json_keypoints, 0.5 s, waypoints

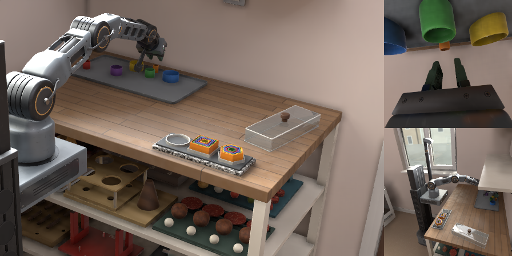R 827 80 74, 73 16 -66, -21 98 0, 28. Base. Camera -1087 -1094 827, 80 42 -42, 49 -87 7
{"arm": {"points": [739.1, 61.0, 153.2, 832.2, 56.2, 73.9, 822.2, 103.5, 74.0]}, "base": [0.0, 0.0, 0.000]}

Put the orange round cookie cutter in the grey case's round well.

{"arm": {"points": [739.5, 60.3, 126.4, 832.9, 54.5, 47.4, 823.2, 102.7, 47.6]}, "base": [0.1, 0.0, 0.000]}
